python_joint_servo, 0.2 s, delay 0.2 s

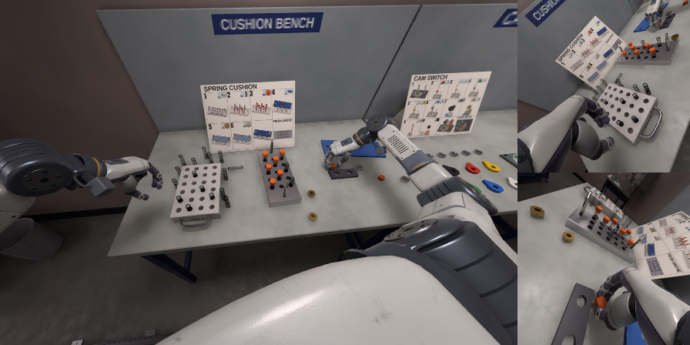R joints 13 64 -3 67 99 -83 -81, 458 -551 27, 0 0 -100, 50 87 0, 15, tips 15 32 124, 24 62 125, 6 62 125, -10 40 62, -21 39 56. L joints 65 51 -58 121 71 -73 18, 493 127 192, 0 0 -100, -70 72 0, 25, tips 15 -27 124, 24 -67 125, 6 -67 126, -10 -40 66, -21 -39 59. Torso joints 718. Base. Camera 121 -33 586, 59 -27 -76, -41 -91 0
right.servo_j([0.219, 1.114, -0.057, 1.177, 1.727, -1.447, -1.416])
right.gripper.move(0.015)
right.move_thumb(0.015, 0.032, 0.124)
right.move_index(0.024, 0.062, 0.125)
right.move_middle(0.006, 0.062, 0.125)
right.move_ring(-0.010, 0.040, 0.062)
right.move_little(-0.021, 0.039, 0.056)
left.servo_j([1.130, 0.890, -1.011, 2.104, 1.241, -1.267, 0.314])
left.gripper.move(0.025)
left.move_thumb(0.015, -0.027, 0.124)
left.move_index(0.024, -0.067, 0.125)
left.move_middle(0.006, -0.067, 0.126)
left.move_ring(-0.010, -0.040, 0.066)
left.move_little(-0.021, -0.039, 0.059)
torso.move(0.718)
base.move(0.000, 0.000, 0.000)

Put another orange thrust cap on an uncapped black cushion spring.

right.servo_j([0.408, 1.096, -0.182, 1.377, 1.657, -1.560, -1.166])
right.gripper.move(0.000)
right.move_thumb(0.016, 0.044, 0.121)
right.move_index(0.023, 0.055, 0.123)
right.move_middle(0.006, 0.054, 0.122)
right.move_ring(-0.010, 0.041, 0.057)
right.move_little(-0.020, 0.039, 0.053)
left.servo_j([1.130, 0.889, -1.011, 2.104, 1.241, -1.267, 0.314])
left.gripper.move(0.026)
